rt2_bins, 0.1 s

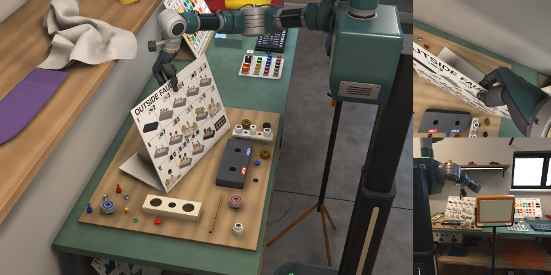R 589 -52 265, -46 16 -87, 82 -29 -49, 0, tips 15 41 124, 23 54 125, 6 55 124, -10 42 58, -21 40 55. Base. Camera 180 1324 1152, 17 -78 -60, -98 -21 0

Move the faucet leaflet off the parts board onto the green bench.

0 125 129 133 128 128 128 255 128 128 128 128 128 128 128 128 128 128 128 128 128 128 128 128 128 128
